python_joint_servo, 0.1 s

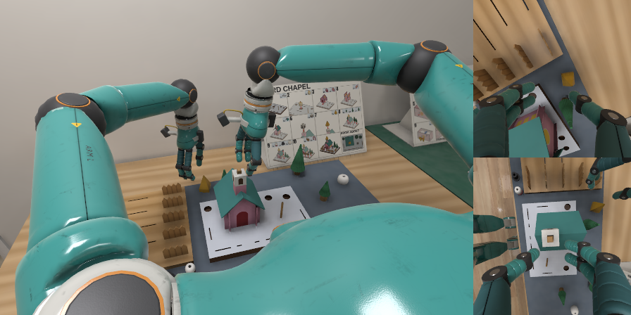R joints 108 41 -76 97 105 -81 79, 430 20 1046, 1 15 -99, 100 -1 1, 38, tips 0 -28 145, 12 27 147, -12 27 147. L joints 104 43 -95 67 -72 77 10, 573 146 949, -1 0 -100, 85 -53 -1, 52, tips 0 35 146, 12 -34 147, -12 -34 147. Torso joints 478. Base. Camera -70 156 1429, 80 -18 -58, -24 -97 -3
right.servo_j([1.876, 0.709, -1.318, 1.684, 1.824, -1.419, 1.381])
right.gripper.move(0.038)
right.move_thumb(0.000, -0.028, 0.145)
right.move_index(0.012, 0.027, 0.147)
right.move_middle(-0.012, 0.027, 0.147)
left.servo_j([1.808, 0.744, -1.662, 1.172, -1.258, 1.352, 0.180])
left.gripper.move(0.052)
left.move_thumb(0.000, 0.035, 0.146)
left.move_index(0.012, -0.034, 0.147)
left.move_middle(-0.012, -0.034, 0.147)
torso.move(0.478)
base.move(0.000, 0.000, 0.000)

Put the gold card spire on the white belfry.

right.servo_j([1.830, 0.799, -1.322, 1.740, 1.813, -1.431, 1.336])
right.move_thumb(0.000, -0.028, 0.146)
right.move_index(0.012, 0.028, 0.147)
right.move_middle(-0.012, 0.028, 0.147)
left.servo_j([1.782, 0.613, -1.667, 0.971, -1.250, 1.347, 0.273])
